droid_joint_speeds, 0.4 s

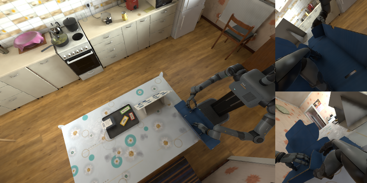R joints -18 18 -4 118 79 -39 19, 492 -138 57, 19 96 -22, 98 -20 0, 58, tips 17 11 124, 27 85 125, 6 85 125, -16 86 121. L joints 31 35 -34 95 70 -70 -46, 568 92 18, 8 1 -100, -12 99 0, 96, tips 17 13 122, 29 -106 123, 6 -107 125, -18 -107 121. Torso joints 595. Base. Camera 1182 35 1403, -13 -43 -89, -90 42 -7

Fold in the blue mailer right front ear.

[0.00, 0.02, 0.04, -0.01, 0.06, -0.03, -0.03, 0.34, 0.000, 0.000, 0.000, 0.000, 0.000, 0.000, 0.000, 0.000, 0.000, 0.000, 0.000, 0.000, -0.01, 0.01, 0.03, 0.03, 0.02, 0.02, -0.01, 0.00, 0.000, 0.000, 0.000, 0.000, 0.000, 0.000, 0.000, 0.001, 0.002, 0.000, 0.000, 0.000, 0.000, 0.000, 0.000, 0.000]
